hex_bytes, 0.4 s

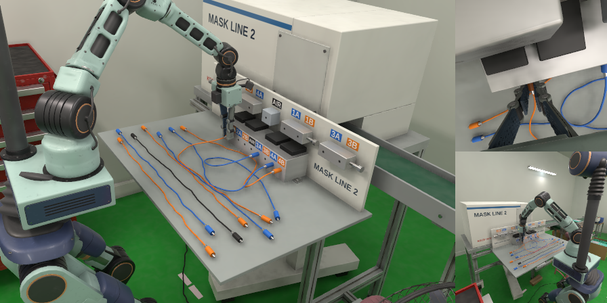R 32 644 1324, 8 100 5, 55 0 -84, 12. Base. Camera 696, 2 48 88, 100 -5 0

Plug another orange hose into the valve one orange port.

80280D80380A7F4800C7B7FB7FF800
